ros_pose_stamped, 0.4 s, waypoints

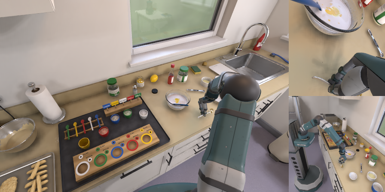R 574 -237 33, -46 -16 -87, 87 10 -48, 0, tips 15 37 124, 24 49 125, 6 53 125. Base. Head -2 44. Camera 22 170 752, 71 -2 -70, -3 -100 0
pose: {position: {x: 0.5738, y: -0.2371, z: 0.0331}, orientation: {x: -0.635, y: -0.730, z: 0.220, w: 0.127}}
gripper: {position: 0.0000}
thumb: {thumb_x: 0.0146, thumb_y: 0.0373, thumb_z: 0.1244}
index: {index_x: 0.0237, index_y: 0.0488, index_z: 0.1252}
middle: {middle_x: 0.0060, middle_y: 0.0527, middle_z: 0.1249}
base: {forward: 0.0000, left: 0.0000, turn_left: 0.000}
head: {pan: -0.028, tilt: 0.776}

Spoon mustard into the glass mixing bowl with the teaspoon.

pose: {position: {x: 0.5743, y: -0.2371, z: 0.0234}, orientation: {x: -0.635, y: -0.730, z: 0.219, w: 0.125}}
gripper: {position: 0.0002}
thumb: {thumb_x: 0.0171, thumb_y: 0.0493, thumb_z: 0.1204}
index: {index_x: 0.0231, index_y: 0.0471, index_z: 0.1243}
middle: {middle_x: 0.0057, middle_y: 0.0481, middle_z: 0.1228}
